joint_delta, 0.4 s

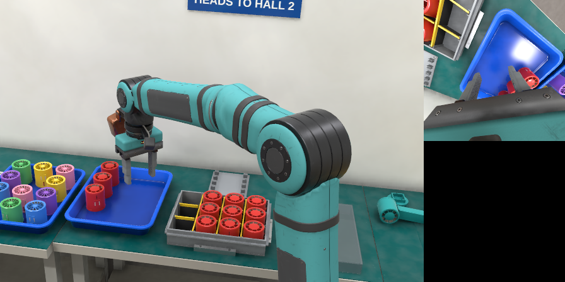R joints -25 6 98 0 75 -1, 654 276 108, 0 0 -100, -45 90 0, 60. Camera -535 341 806, 87 -18 -45, -18 -98 4

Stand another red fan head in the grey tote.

R431571420504508568500
